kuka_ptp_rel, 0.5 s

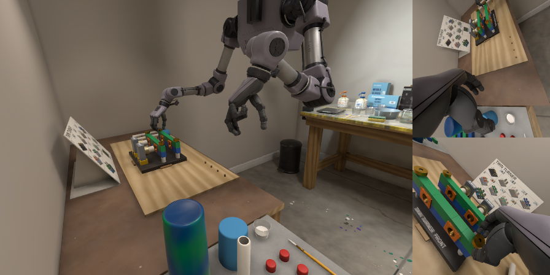R joints 1 25 91 37 -55 -21, 483 -398 140, 2 -1 -100, 95 30 1, 32, tips 14 24 124, 23 71 126, 5 70 125, -11 40 66, -27 38 59. L joints 9 20 119 31 -103 -49, 450 342 298, 4 37 -93, -52 80 30, 65, tips 15 -7 125, 24 -86 125, 5 -87 125, -11 -40 66, -27 -37 60. Torso joints 796. Base. Camera 845 755 466, -49 -81 -32, -85 53 -5

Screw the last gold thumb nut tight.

R: PTP_REL {A1 20.63, A2 0.70, A3 -25.69, A4 19.84, A5 -31.48, A6 -63.56}
R: GRIP(31.9)
L: PTP_REL {A1 -0.02, A2 -0.05, A3 0.02, A4 -0.04, A5 -0.01, A6 -0.01}
L: GRIP(64.8)
